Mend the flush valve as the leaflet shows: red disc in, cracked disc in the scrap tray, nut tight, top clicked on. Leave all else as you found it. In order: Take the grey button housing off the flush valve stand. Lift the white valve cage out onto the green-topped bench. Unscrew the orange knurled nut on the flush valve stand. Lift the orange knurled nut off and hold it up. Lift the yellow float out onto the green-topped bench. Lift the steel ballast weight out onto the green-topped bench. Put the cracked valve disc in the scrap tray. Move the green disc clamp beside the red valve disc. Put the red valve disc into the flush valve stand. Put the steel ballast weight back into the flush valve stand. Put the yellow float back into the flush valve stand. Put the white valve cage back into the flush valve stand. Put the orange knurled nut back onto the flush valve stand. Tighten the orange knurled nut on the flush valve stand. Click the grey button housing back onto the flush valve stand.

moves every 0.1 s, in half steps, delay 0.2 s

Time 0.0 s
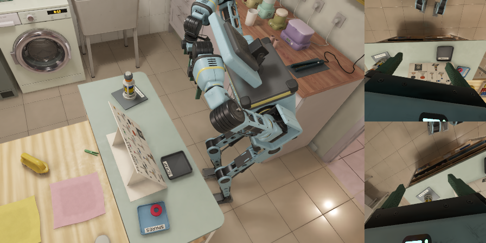C551 R532734546500600499518499402110e574668610 L539718477500600501519501402110e560679404

hold
B500499501
B501497503
B501494505
B501490508
B502486512
B503483514
B503481516
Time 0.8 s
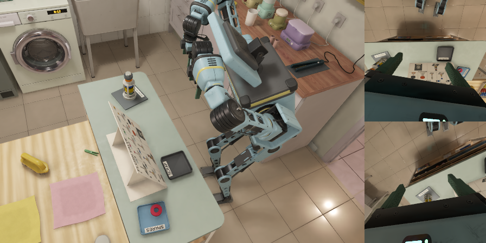C551 R530734547500600499520499402110e570668613 L538718478500600501520501402110e560679406

B504478519
B505475522
B505473523
B505471525
B505469527
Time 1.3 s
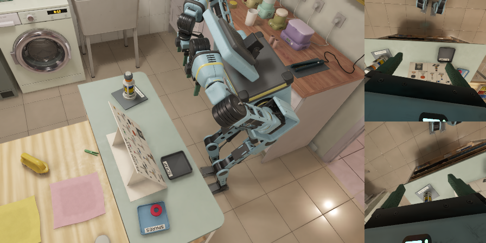C551 R522734552500600499527499404110e556668620 L535718483500600501527501404110e563679413

B506467529
B506466530
B506464531
B507463532
B507463532
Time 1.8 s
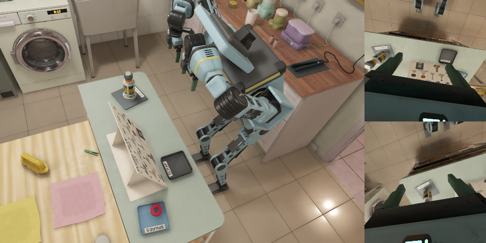C551 R509734557500600499538499407110e536668628 L530718490499600501538501407110e565679424

B507462532
B507462533
B507462533
B507462533
B507463532
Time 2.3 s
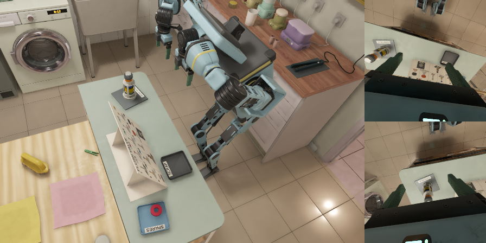C551 R494734561500600499549499413110e511668635 L523718498499600501549501413110e566679436

B507464531
B506465530
B506466529
B506468528
B505470526
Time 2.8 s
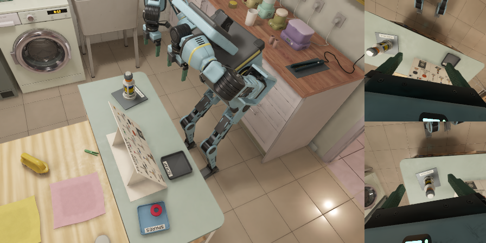C551 R479734563500600499559499419110e487668639 L515718504499600501559501419110e566679448

B505472524
B504475522
B504478520
B504480517
B503483514
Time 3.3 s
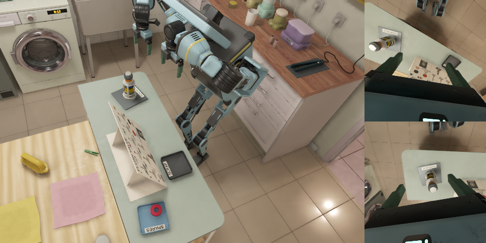C551 R468734564500600499566499425110e472668640 L509718508499600500566501425110e565679455

B502486512
B502489510
B501492507
B500495504
hold
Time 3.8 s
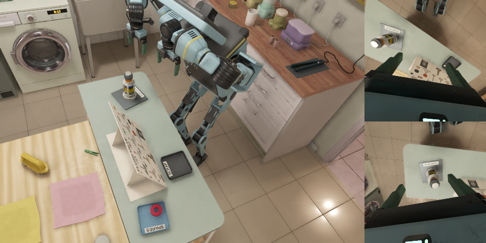C551 R461734563500600499570499429110e460668640 L505718510499600500570501429110e564679461

hold
hold
hold
hold
hold
